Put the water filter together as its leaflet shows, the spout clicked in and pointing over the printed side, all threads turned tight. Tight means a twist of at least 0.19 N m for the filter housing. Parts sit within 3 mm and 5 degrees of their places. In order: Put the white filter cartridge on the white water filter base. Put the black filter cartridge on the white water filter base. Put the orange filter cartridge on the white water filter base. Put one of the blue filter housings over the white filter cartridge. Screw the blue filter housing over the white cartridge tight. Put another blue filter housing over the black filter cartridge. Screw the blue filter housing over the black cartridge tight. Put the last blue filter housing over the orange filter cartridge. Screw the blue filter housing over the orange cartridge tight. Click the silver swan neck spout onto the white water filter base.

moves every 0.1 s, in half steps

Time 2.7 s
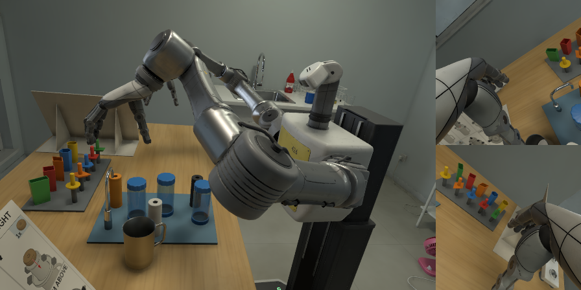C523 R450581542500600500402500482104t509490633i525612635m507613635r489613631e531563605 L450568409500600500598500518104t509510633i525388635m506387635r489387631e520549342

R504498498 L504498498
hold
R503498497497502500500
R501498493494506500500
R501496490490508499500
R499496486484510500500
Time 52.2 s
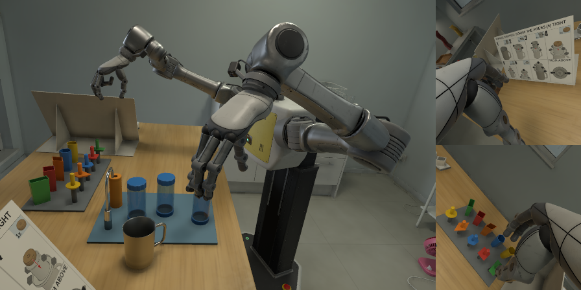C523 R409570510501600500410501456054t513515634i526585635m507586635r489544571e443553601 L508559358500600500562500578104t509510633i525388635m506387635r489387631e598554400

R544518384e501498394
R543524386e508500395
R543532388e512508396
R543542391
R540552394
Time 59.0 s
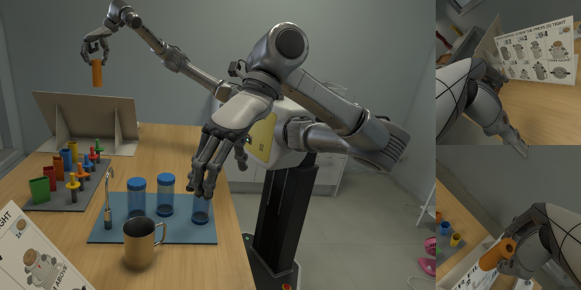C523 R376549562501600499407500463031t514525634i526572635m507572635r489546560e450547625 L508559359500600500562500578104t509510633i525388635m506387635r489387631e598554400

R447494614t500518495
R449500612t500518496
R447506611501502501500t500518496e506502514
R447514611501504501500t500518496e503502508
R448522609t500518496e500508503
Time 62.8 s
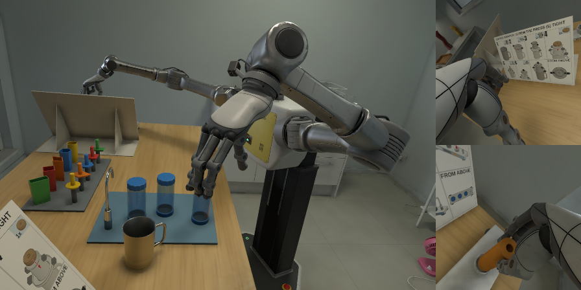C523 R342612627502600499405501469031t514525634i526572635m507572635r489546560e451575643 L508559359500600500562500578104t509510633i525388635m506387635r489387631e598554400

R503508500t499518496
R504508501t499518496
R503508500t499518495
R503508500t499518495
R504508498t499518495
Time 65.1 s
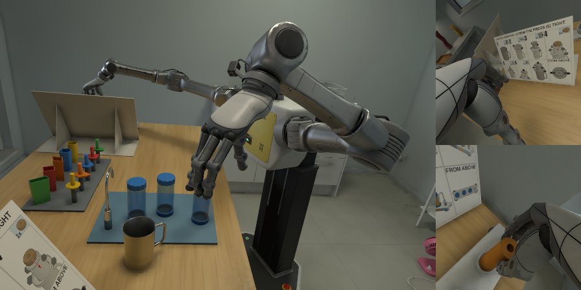C523 R342616627502600498406501465037t514522634i526575635m507575635r489546560e451577643 L508559359500600500562500578104t509510633i525388635m506387635r489387631e598554400

R504458501501506501500t499492500i500510500m500510500r500499505
R507430493500504503500t498490500i500512500m500512500r500497507
R513406482499498501500t498490500i500511500m500512500r500498507
R523396465500492500500t499491500i500509500m500510500r500499505
R534400444500490500500t499495500r500500503
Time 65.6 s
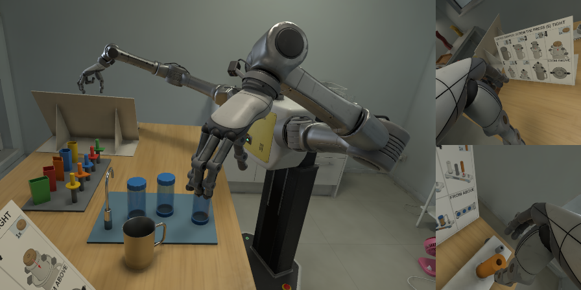C523 R345594621501600498407500464069t512508634i526592636m507593636r489543570e451569641 L508559359500600500562500578104t509510633i525388635m506387635r489387631e598554400

R545412425500488500500t500499500r500500502e506464500
R553426413500488500500e507468504
R558440404500488500500
R561452399499486499500
R562462394499486499500
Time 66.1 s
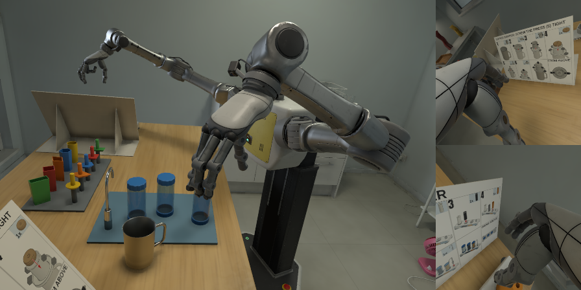C523 R360577596500600499412500453070t512508634i526593635m507594635r489543571e454562644 L508559359500600500562500578104t509510633i525388635m506387635r489387631e598554400

R563470393500486497500
R564476391500486497500e492490479
R566480390499484499500e489490477
R566486390499484499500e486494471
R564490389499484499500e481494461
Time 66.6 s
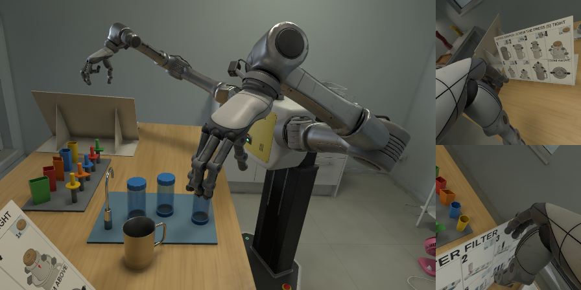C523 R377571566501600500419500442070t512508634i526593635m507594635r489543571e453559640 L508559359500600500562500578104t509510633i525388635m506387635r489387631e598553400

R564494389499484499500
R566494390499486499500
R564496391499486499500
R564498391499484499500
R566500393499484499500
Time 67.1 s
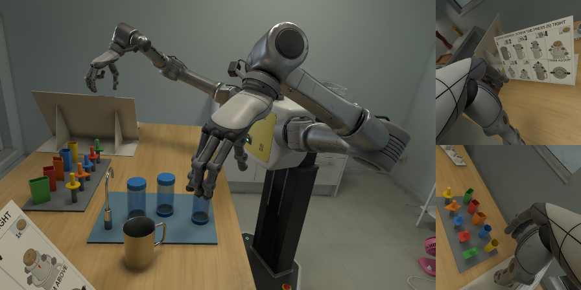C523 R394571535501600500428501431070t512508634i526593635m507594635r489543571e447558627 L508559358500600500562500578104t509510633i525388635m506387635r489387631e598554400

R565500394500484500500e482494436
R565500394500484500500e483492429
R565500394499484499500e484496424
R563504393497484500500e485500417
R563506393499486501500e489500413
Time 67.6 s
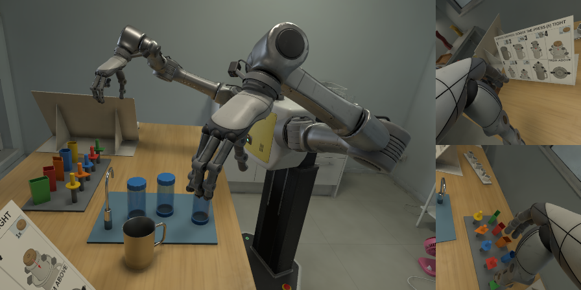C523 R412572504501600500439501421070t512508634i526593635m507594635r489543571e443557607 L508559358500600500562500578104t509510633i525388635m506387635r489387631e598554400

R565506394497486500500e493498411
R565508394497486500500
R563510396499486501500
R563514396500486500500
R563518396499486499500
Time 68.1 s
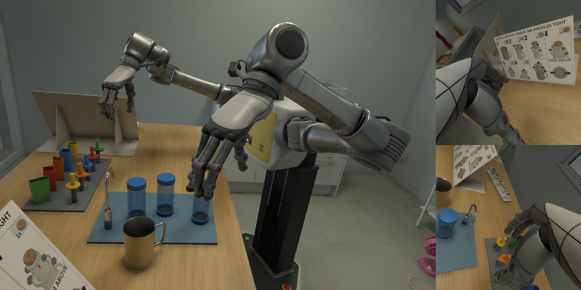C523 R429575474501600501450501413070t512508634i526593635m507594635r489543571e443556582 L508559358500600500562500578104t509510633i525388635m506387635r489387631e598554400

R562524397497486500500e517508408
R561532399499488501500e523508408
R561538401499488501500
R558550407497488500500
R552562415497490500500
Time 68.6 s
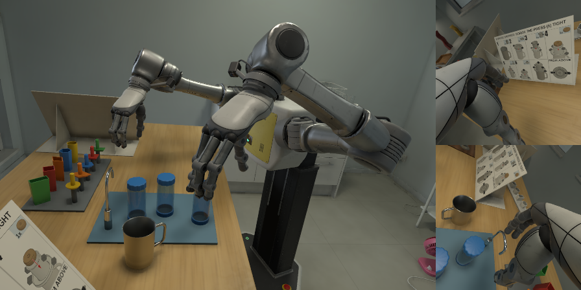C523 R446586446501600501461501408070t512508634i526593635m507594635r489543571e449560557 L508559358500600500562500578104t509510633i525388635m506387635r489387631e598554400

R540572434496490502500
R529580456496492502500
R516572479497494500500
R505556497e498532490
R500532503
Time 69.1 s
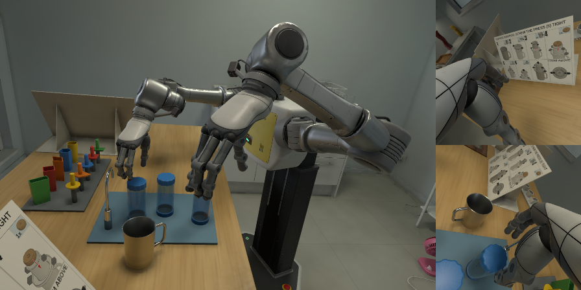C523 R451605437501600500466500406070t512508634i526593635m507594635r489543571e451570548 L508559358500600500562500578104t509510633i525388635m506387635r489387631e598553400

hold
hold
R502498504500500500500
hold
R502512504
